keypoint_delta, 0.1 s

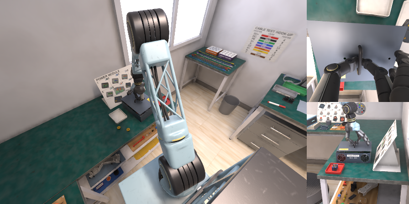R -128 740 739, -6 100 5, -72 -8 69, 0, tips 0 -5 171, 30 108 169, 0 6 175, -30 109 169. Camera 862, 0 73 69, 100 0 0

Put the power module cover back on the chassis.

R501498499t500515492i500502499m500470481r500502499
